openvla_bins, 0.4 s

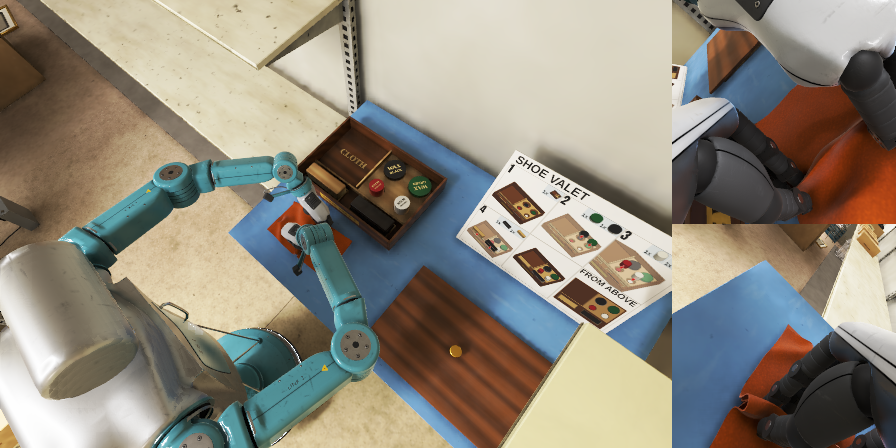R -111 63 1054, 11 40 91, -73 -59 35, 3, tips 14 32 125, 22 50 125, 4 51 126. L -46 -2 1075, 12 40 91, -73 -58 35, 3, tips 16 -33 125, 21 -51 126, 4 -50 126. Base. Camera 987, -11 -40 -91

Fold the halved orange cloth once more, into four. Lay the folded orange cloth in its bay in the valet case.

128 127 126 128 128 128 0 129 140 124 127 123 125 129 128 126 128 127 125 128 128 128 0 129 118 124 127 138 124 129 129 127 128 128 128
